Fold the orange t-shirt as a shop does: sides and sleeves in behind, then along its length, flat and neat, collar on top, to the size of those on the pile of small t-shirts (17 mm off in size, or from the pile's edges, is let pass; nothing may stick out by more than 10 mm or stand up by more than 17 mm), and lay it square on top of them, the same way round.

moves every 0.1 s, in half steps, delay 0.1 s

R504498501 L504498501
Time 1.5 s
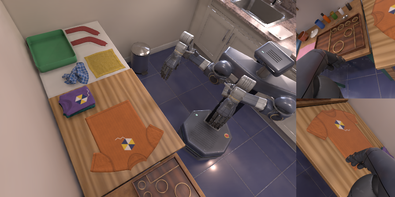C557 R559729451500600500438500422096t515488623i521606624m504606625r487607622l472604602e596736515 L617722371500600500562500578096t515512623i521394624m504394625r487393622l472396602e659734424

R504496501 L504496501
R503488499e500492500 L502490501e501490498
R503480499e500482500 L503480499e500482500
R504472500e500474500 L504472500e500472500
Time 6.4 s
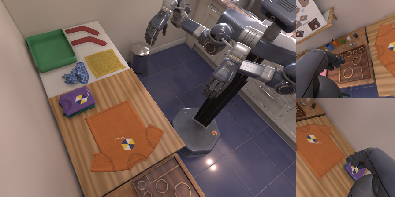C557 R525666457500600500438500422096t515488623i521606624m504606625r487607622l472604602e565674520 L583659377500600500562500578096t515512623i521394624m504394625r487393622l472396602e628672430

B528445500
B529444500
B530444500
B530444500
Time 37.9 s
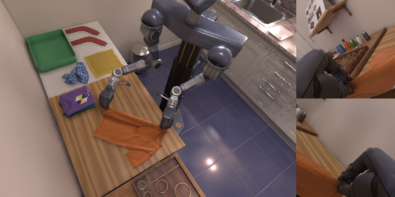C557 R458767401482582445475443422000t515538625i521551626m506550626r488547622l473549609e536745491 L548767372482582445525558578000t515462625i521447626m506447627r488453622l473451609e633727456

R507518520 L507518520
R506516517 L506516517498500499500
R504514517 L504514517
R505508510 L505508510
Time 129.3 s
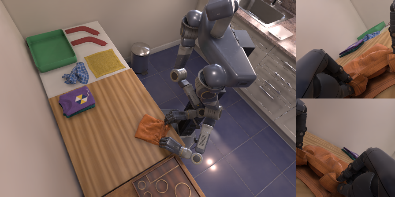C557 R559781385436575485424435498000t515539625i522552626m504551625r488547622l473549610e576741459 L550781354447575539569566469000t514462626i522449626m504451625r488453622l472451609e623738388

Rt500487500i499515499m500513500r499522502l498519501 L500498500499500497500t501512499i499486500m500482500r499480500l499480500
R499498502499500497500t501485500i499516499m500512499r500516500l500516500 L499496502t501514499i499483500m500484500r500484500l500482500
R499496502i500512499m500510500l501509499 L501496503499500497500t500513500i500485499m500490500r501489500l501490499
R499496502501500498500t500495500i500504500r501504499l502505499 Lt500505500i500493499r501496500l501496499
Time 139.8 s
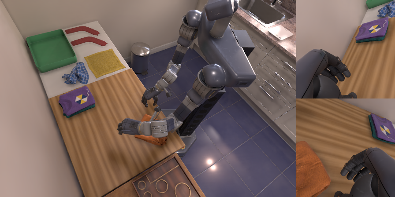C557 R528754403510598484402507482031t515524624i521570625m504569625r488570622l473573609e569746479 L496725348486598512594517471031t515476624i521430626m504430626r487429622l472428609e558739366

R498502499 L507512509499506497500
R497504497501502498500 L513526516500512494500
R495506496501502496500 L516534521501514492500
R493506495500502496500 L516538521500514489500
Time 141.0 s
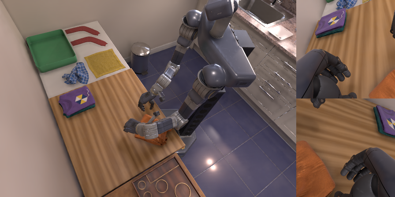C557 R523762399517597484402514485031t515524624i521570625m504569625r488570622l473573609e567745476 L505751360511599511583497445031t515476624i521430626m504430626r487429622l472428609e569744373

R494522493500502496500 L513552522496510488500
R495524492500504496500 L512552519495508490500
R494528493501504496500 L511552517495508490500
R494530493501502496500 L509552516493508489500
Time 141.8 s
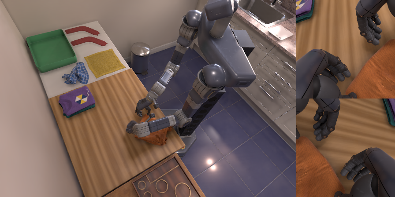C557 R519776395522596484403521489031t515524624i521570625m504569625r488570622l473573609e566744475 L509776366528596501573479435031t515476624i521430626m504430626r487429622l472428609e576746378

R502526501 L501530503
R501524503 L501526503498500499500
R501522503501500498500 L501524503
R501522503 L502520501
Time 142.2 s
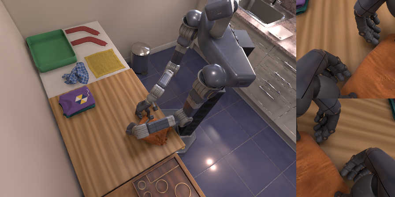C557 R519781395523596484403522489031t515524624i521570625m504569625r488570622l473573609e567745476 L509781366529596500573478435031t515476624i521430626m504430626r487429622l472428609e577746379

R501518503 L502516501
R501516503 L502514501
R502514501 L501512503
R502512501 L501508503
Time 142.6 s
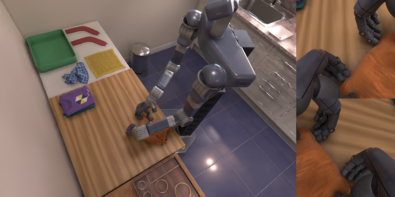C557 R519785395524596484403523489031t515524624i521570625m504569625r488570622l473573609e567745477 L509785366529596500573478435031t515476624i521430626m504430626r487429622l472428609e578746379

L502504501
Rr500501500 Lm500499500
Rm500501501
Rm500502501 Lt499500500m500498500
Rr499502500
Rt500505500i500495500m500497501r500497500l500496500 Lt499496501i500505500m500503501r500504500l500504500
R504506501m500496501r500496500l500495500 Lt500495500i500506500l500505500
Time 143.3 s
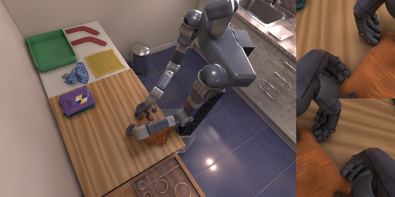C557 R519786395523596484403522489031t515523624i521569625m504569625r487570621l473572609e567745477 L509786366529596500573478435030t515476624i521430626m504431625r488430621l472428609e578746380

Rt500505500i500494500l500495500 Lt500495500i500506500m500504501r500505500l500505500
Rt500505500i500494500m500496501r500496500l500495500 Lt500493499i500507499m500505500r500505500l500505500
Rt500506500i500494500m500496501r500496500l500495500 Li500507499m500505500r500505500l500505500
Ri500494499m500495500r500496500l500495500 L502502501i500507500m500505500r500505500l500505500
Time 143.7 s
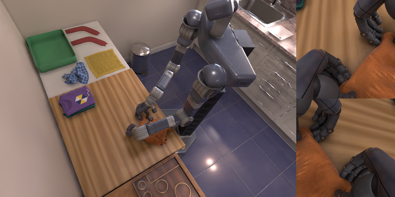C557 R519786395523596484403522489021t515527625i521563626m504563625r488565621l472566609e567745477 L509786366529596500573478435020t515472625i521437626m504437625r488436621l472434609e578746380

Rt499507499i500493499m500495500r500496500l500495500 Lt500495500m500505500r500505500l500505500
Rt499508499i500494500m500495500r500496500l500495500 Lt500494500i500506500m500505500r500505500l500505500
Rt500506499i500495500m500495500r500496500l500495500 Li500508499m500505500r500505500l501505500
Rt500502500i500493500m500494500r500496500l500495500 Lt499493499i500508499m500505500r500505500l501505500
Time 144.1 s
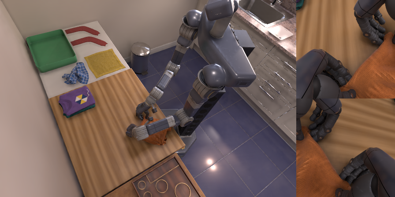C557 R519786395524596484403522489013t515530625i521558626m504557626r488560621l472560609e567745477 L509786366529596500573478435012t516469625i521442626m504442626r488443622l472440609e578746379

Rt500502499i500492499m500494499r500496500l500495500 Lt499496499i500509499m500506500r500505500l500505500
Ri500491498m500493499r500496500l500495500 Li500509498m500506500r500505500l500505500
Ri500491498m500493499r500496500l500495500 Li500505499m500507499r500505500l500505500
R503504503m500493499r500496500l500495500 Lm500507499r500505500l500505500
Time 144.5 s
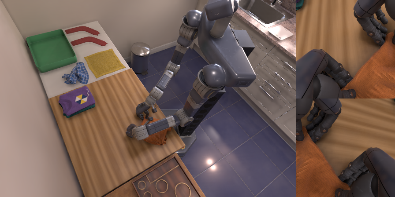C557 R519786395524596484403522489010t515528625i522553626m504553626r488555621l472554609e567745477 L509786366529596500573478435008t515470625i522447627m504447626r488448622l472446609e578746379

R503504503500500500500t500511498i499494498m500497498r500493500l501496500 Lt501483495i498510496m500504497
Rt501525493i498489496m501494496 Lt502471489i498517493m501506495
Rt503537486i497484493m501491495 Lt504462483i497522490m501509494
Rt504538483i497482491m501489494 Lt504464484
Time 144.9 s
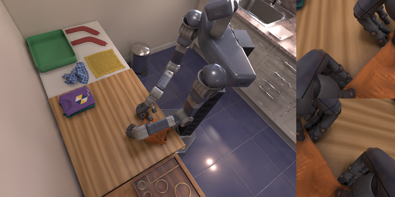C557 R519786395524596483403522489006t516530625i522549625m503551626r488549622l472549609e567745477 L509786366529596500573478435003t515467625i522448626m504449626r488452622l472451609e578746379

Ri497481491 Li495520491
Rt503536484m502488494 Li496521490
Rt503536484 L502502501t504465484
R503506503i497479490 Li497522490
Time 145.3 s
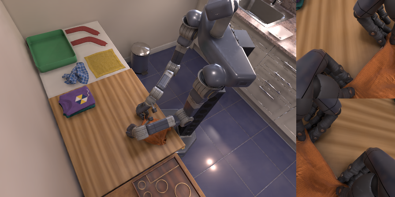C557 R519786395524596483403522489003t516533625i521550626m501551626r488547621l473549609e567745477 L509786366529596500573478435002t515465625i521448626m504449626r488453622l472451609e578746380

hold
hold
L500504500m501511495
R503508503
L502504501
Lt504464483m501511494
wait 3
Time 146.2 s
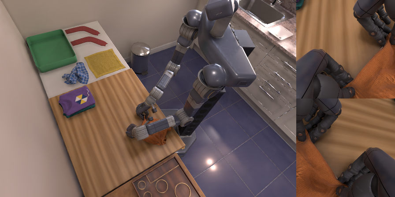C557 R519786395524596483403522489003t516533625i521550626m501550626r488547621l473549609e567745477 L509787366529596500573478436002t516466625i522448626m505449626r488453622l472451609e578746379

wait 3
R505500504 L503496499
R505490504501500503500 L504486500501500503500
R505482504502500507500m504488494 L504478500502500505500
R505474504502502507500 L504472500504500506500
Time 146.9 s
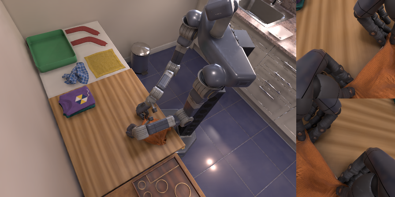C557 R519785395522596484403521489002t516533625i521550626m501551626r488547621l473549609e567745477 L509785366528596501573479435002t516466625i522448626m505449626r488453622l472451609e579746380

R506468502500502506500 L502468501504500506500
R504466501499500508500 L502466501503498508500
R504466501501500509500 L503464499503498508500
R504464501501500509500 L504464500504500506500
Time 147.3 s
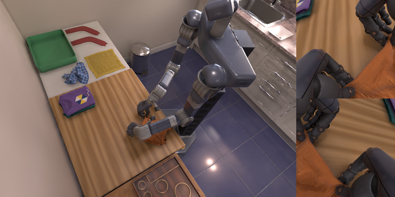C557 R520778395516597484402515490003t517533625i521550626m509551627r488547621l473549609e567745477 L510778366523597504575485435002t516465625i522448626m505449626r488453622l472451609e579746380

R504464501499500508500 L502464501504500506500
R504466501500500506500 L502466501504500506500
R504468501500500506500 L504470500504500506500
R503472503502500507500 L504472500504500506500
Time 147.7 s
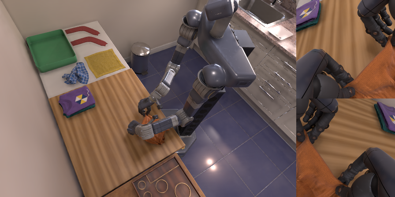C557 R520770395511598484401509490003t517533625i521550626m509551627r488547621l473549609e567745476 L510770366518598507575491435002t516465625i522448626m505449626r488453622l472451609e578746379

R504476501500500506500 L502474501502500505500
R502480501500500504500 L502480501501500503500
R501488503 L502488501501498503500
hold
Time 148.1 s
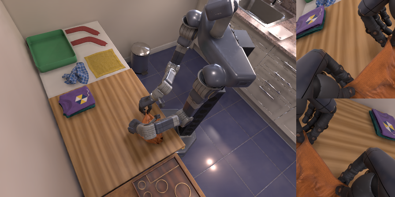C557 R520766395507599484401505491003t517534625i521550626m509551627r488547621l473549609e566744475 L510766366515598509576494435002t516465625i522448626m505449626r488453622l472451609e578746379

L501498503500500500500
hold
hold
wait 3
R504490501499500502500 L502490501501500503500
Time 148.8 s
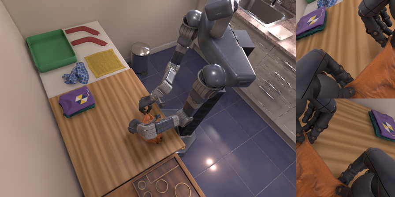C557 R520766395507599484401505491003t517534625i521550626m509551627r488547621l473549609e566744475 L510765366515598509576495435002t516465625i522448626m505449626r488453622l472451609e578746379

R504478501500502506500 L502480501502500505500
R501472503502502507500 L502472501502498505500
R501470503502502507500 L502470501502498505500
R501468503499500508500 L501468503503498508500
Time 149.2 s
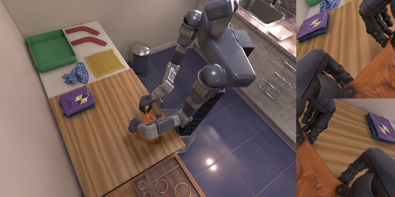C557 R520762395504599485400502492003t517534625i521550626m509551627r488547621l473549609e566744474 L510762366512599511577498436002t516465625i522448626m505449626r488453622l472451609e577746379

R501466503501502509500 L501466503503498508500
R501462503501502509500 L501462503506498507500
R501460503501502509500 L500460500505498508500
R499462504500502511500 L499460502505498508500
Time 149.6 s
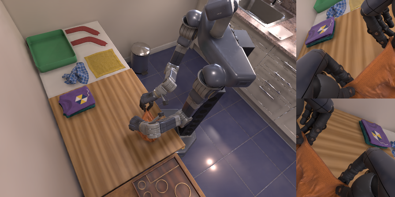C557 R519754395497599485400496493003t517534625i521550626m509551627r488547621l473549609e565743471 L510754366506599514578504437002t516465625i522448626m505449626r488453622l472451609e576746378

R499460504500502511500 L499462504505496508500
R499460504501504509500 L497462503505496508500
R496460505498504510500 L497460503505498508500
R494460504498502510500 L495460502506498507500
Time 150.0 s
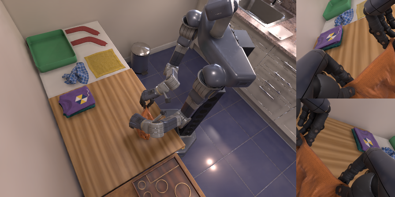C557 R518745396488598486401488496003t517534625i521551626m509552627r488547621l473549609e563742468 L508745366498598519579513439002t516465625i522448626m505448626r488453622l472451609e573745376

R492462505500502511500 L492460503506496507500
R489462507500502511500 L490462505505496508500
R486462508499502508500 L486464508505498508500
R484464509499504508500 L484464509505498508500
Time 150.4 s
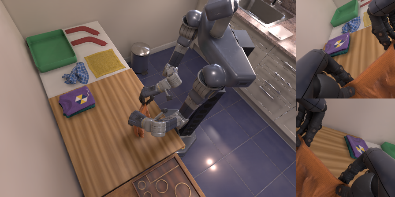C557 R515736396480597486402480498002t517534625i521551626m509552627r488547621l473549609e560740465 L506736367492597523579520442002t516465625i522448626m505448626r488453622l472451609e569744374

R481468510501504509500 L482464508505498508500
R479468509500502511500 L480466507504496506500
R477468510499502508500 L479470509504496506500
R479470511499502508500 L479472509504498506500
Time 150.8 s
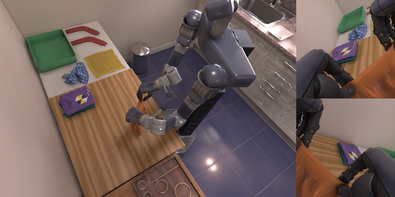C557 R510729398474595486404473500002t517534625i521551626m509552627r488547621l473549609e558739463 L501729369487596526579526445002t516465625i522448626m505448627r488453622l472451609e565742372

R479474509499502508500 L479474509504498506500
R479476509500502506500 L479474509503498508500
R481478510500502506500 L482478508504498506500
R484480509500502506500 L483480506502498505500
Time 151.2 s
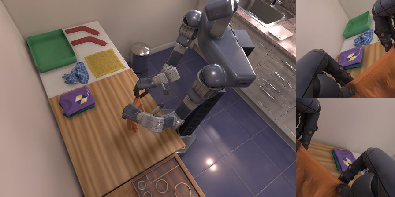C557 R506724400469594487405469501002t517534625i521551626m509552627r488547621l473549609e556738462 L496724370482594529579531446002t516465625i522448626m505448627r488453622l472451609e562741371

R486484508500502504500 L485484507502498505500
R492492505 L493490506
hold
R504498501499500502500
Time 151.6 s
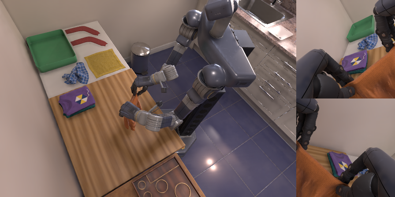C557 R502721401466593487406466502002t517534625i521551626m509552627r488547621l473549609e555737461 L493720371479593531578534448002t516465625i522448626m505448627r488453622l472451609e559740370

R504498501
hold
hold
hold
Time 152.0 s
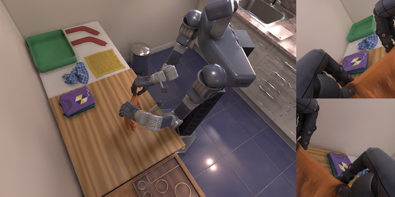C557 R502721401466593487406466503002t517534625i521551626m509552627r488547621l473549609e555737462 L493720371479593531578534448002t516465625i522448626m505448627r488453622l472451609e560740370

hold
hold
hold
hold
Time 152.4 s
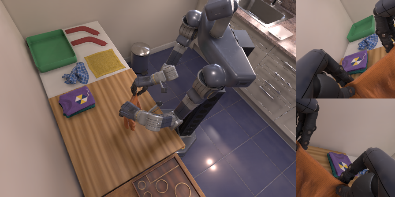C557 R502721401466593487406466503002t517534625i521551626m509552627r488547621l473549609e555737462 L493720371479593531578534448002t516465625i522448626m505448627r488453622l472451609e560740370

hold
hold
hold
hold
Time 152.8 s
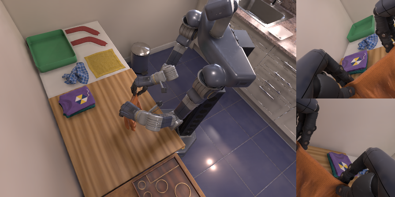C557 R502721401466593487406466503002t517534625i521551626m509552627r488547621l473549609e555737462 L493720371479593531578534448002t516465625i522448626m505448627r488453622l472451609e560740370

hold
hold
hold
hold
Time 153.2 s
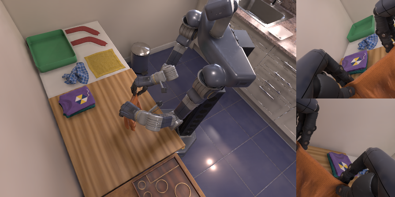C557 R502721401466593487406466503002t517534625i521551626m509552627r488547621l473549609e555737462 L493720371479593531578534448002t516465625i522448626m505448627r488453622l472451609e560740370

hold
B503498503
B511491513
B523481525
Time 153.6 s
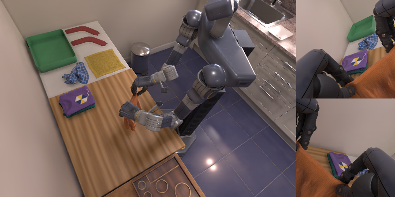C557 R502720400465593487406465502002t517534625i521551626m509552627r488547621l473549609e552737462 L493720371479593530579535449002t516465625i522448626m505448627r488453622l472451609e559740371

B534473536
B541468544
B545466548
B544467547
